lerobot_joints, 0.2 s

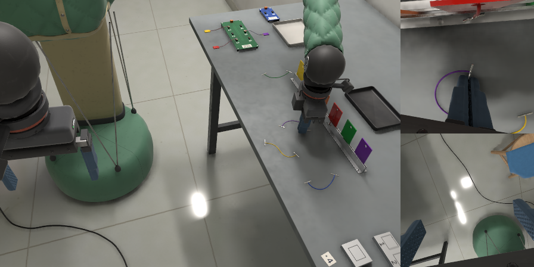R joints 93 9 -79 72 -91 101 -117, 872 133 258, 0 0 -100, 0 -100 0, 110. L joints -48 95 34 103 90 -74 -85, 624 687 12, 0 0 -100, 98 -19 0, 1. Torso joints 588. Camera 1208 295 695, -66 12 -74, 17 99 2
{"right_j1.pos": 93.3, "right_j2.pos": 9.2, "right_j3.pos": -79.4, "right_j4.pos": 72.2, "right_j5.pos": -90.6, "right_j6.pos": 101.2, "right_j7.pos": -116.8, "right_grip.pos": 100, "left_j1.pos": -48.3, "left_j2.pos": 95.0, "left_j3.pos": 33.6, "left_j4.pos": 102.8, "left_j5.pos": 89.5, "left_j6.pos": -74.3, "left_j7.pos": -84.6, "left_grip.pos": 1, "t1.pos": 587.9}

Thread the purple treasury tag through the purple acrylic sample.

{"right_j1.pos": 93.3, "right_j2.pos": 9.2, "right_j3.pos": -79.4, "right_j4.pos": 72.2, "right_j5.pos": -90.6, "right_j6.pos": 101.2, "right_j7.pos": -116.8, "right_grip.pos": 100, "left_j1.pos": -47.3, "left_j2.pos": 94.9, "left_j3.pos": 33.9, "left_j4.pos": 102.7, "left_j5.pos": 89.9, "left_j6.pos": -75.6, "left_j7.pos": -84.1, "left_grip.pos": 0, "t1.pos": 587.8}
